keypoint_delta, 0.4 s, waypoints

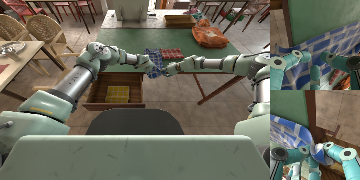R 228 559 520, -44 79 44, -48 21 -85, 1, tips 0 -9 143, 8 4 143, -8 2 143. L 126 563 572, 32 77 55, -56 -32 77, 19, tips 0 19 146, 15 -8 146, -15 -8 146. Base. Head 0 58. Camera 1389, 0 85 53, 100 0 0

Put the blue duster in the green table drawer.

R500500510511494522487505480t500521485i470483473m529485475 L500502513496499505502502497t500501501i502498501m498498501 B500500500 E499499
